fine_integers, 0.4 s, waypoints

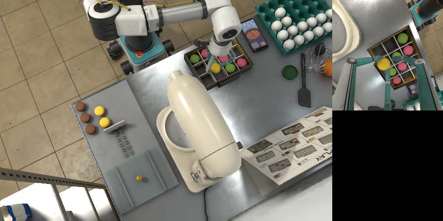R 596 107 107, -1 -1 -100, -48 88 0, 40, tips 0 -28 199, 19 11 198, -25 15 199. Base. Camera 966 -275 1189, -26 11 -96, 48 87 -3
59598,10725,10677,7815,-30301,77,4035,0,-2816,19937,1928,1131,19831,-2514,1485,19942,0,0,0

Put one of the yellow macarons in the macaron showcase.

60366,13097,8536,7734,-30402,-58,2479,0,-2395,19851,1865,1078,19832,-2001,890,19835,4,-3,1
